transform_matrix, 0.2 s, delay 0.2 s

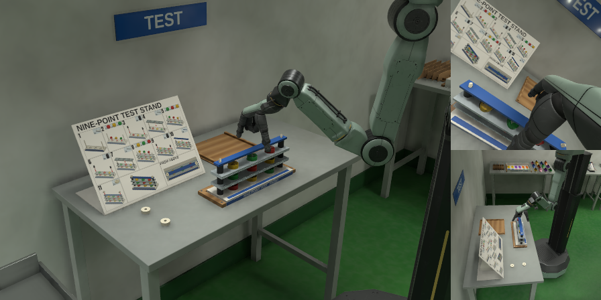R 521 59 171, 4 2 -100, 90 -44 3, 83, tips 20 -13 147, 20 125 148, 8 53 90, -13 48 79. Base. Camera 25 1521 863, 34 -84 -43, -93 -38 0
matrix: 0.439 0.898 0.040 0.521 0.898 -0.440 0.016 0.059 0.032 0.030 -0.999 0.171; gripper: 0.083; thumb: 0.020 -0.013 0.147; index: 0.020 0.125 0.148; middle: 0.008 0.053 0.090; ring: -0.013 0.048 0.079
base: 0.000 0.000 0.000

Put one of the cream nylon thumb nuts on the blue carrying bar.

matrix: 0.431 0.902 0.032 0.535 0.902 -0.432 0.013 0.087 0.025 0.024 -0.999 0.184; gripper: 0.069; thumb: 0.020 -0.003 0.149; index: 0.020 0.115 0.150
